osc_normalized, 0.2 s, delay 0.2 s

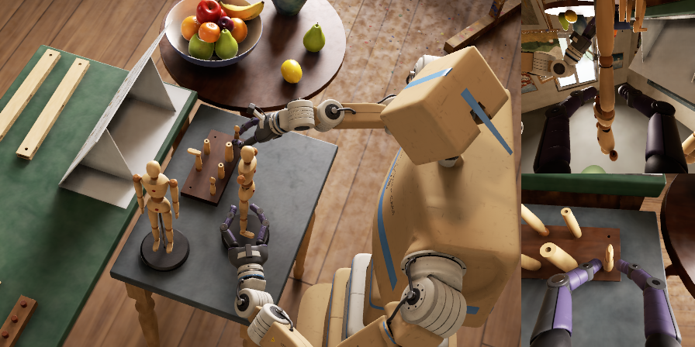R 483 -346 791, 69 -14 -71, -19 -98 0, 18, tips 0 -17 146, 0 17 146. L 424 -48 900, 25 -96 12, 97 25 -2, 30, tips 0 23 146, 0 -23 146. Base. Camera 292 918 2464, 6 -57 -82, -99 -14 3

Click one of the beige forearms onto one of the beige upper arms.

[-0.001, 0.002, 0.002, 0.000, 0.000, 0.000, 1.00, 0.000, 0.011, -0.011, 0.000, -0.020, -0.011, -0.035, 0.124, -0.011, 0.000, 0.000, 0.000, 0.46, 0.000, 0.000, 0.000, 0.000, 0.000, 0.000, 0.000, 0.000, 0.000]
